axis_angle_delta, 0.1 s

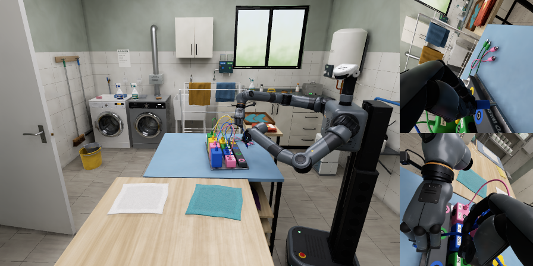R 654 -24 215, 0 1 -100, 3 100 1, 0, tips 18 36 108, 24 51 110, 6 45 64, -14 42 56. L 608 -30 115, 49 -15 -86, -15 96 -25, 0, tips 16 -36 125, 24 -52 125, 6 -49 125, -13 -47 121. Base. Camera 459 1540 736, 28 -90 -34, -95 -30 0

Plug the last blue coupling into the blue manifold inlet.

right position: 0.0 0.0 0.0; gripper: 0.8; thumb: -0.1 -1.0 0.0; index: 0.1 1.5 -0.1; middle: 0.0 0.0 0.8; ring: 0.0 -0.2 0.9
left position: 0.0 0.0 0.0; thumb: 0.1 -1.2 -0.4; index: -0.1 0.9 -0.3; middle: 0.0 0.2 -0.2; ring: 0.0 0.0 0.0
base: 0.0 0.0 0.0
